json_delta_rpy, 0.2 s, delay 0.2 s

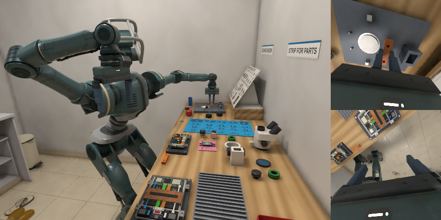R 337 -343 332, 0 0 -100, 0 -100 0, 110. L 255 739 68, 0 0 -100, 93 38 0, 17. Base. Camera 808 -750 484, -54 79 -29, 83 55 -5

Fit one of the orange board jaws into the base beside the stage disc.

{"left": {"position": {"x": -0.1, "y": 0.0, "z": -8.7}, "rotation": {"roll": 0.5, "pitch": 0.2, "yaw": 0.5}, "grip": 0.00}}
